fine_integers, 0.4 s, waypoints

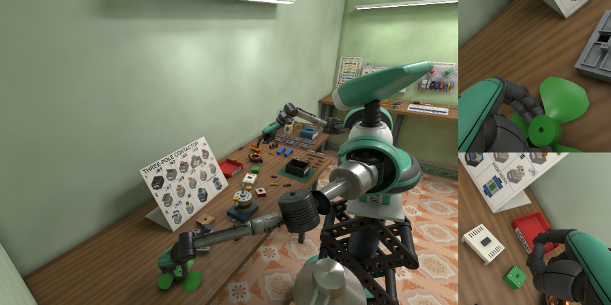R 492 -168 999, 0 -1 -100, 94 34 0, 0, tips 33 78 94, 29 110 121, 5 40 64, -10 37 58, -22 37 55. L 561 589 827, -5 -3 -100, -99 16 5, 34, tips 14 -19 125, 24 -70 125, 6 -67 125, -10 -43 55, -22 -42 51. Base. Camera 112 1028 1578, 42 -79 -44, -89 -45 -4
49233,-16777,99914,17985,25693,-111,0,3316,7818,9427,2917,11014,12138,536,4004,6415,-977,3736,5831,-2212,3716,5462,56108,58912,82699,19966,-23494,-226,3432,1408,-1917,12454,2412,-6979,12534,597,-6718,12525,-970,-4335,5543,-2195,-4188,5062,0,0,0

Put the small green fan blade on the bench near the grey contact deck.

49158,-16835,99857,17985,25693,-111,0,3314,7832,9407,2854,10936,12091,534,4004,6428,-982,3723,5819,-2196,3719,5452,56112,58878,82605,19967,-23497,-217,4948,1496,-1287,12454,2411,-7781,12560,599,-7749,12517,-970,-4135,5943,-2195,-4088,5362,0,52,3
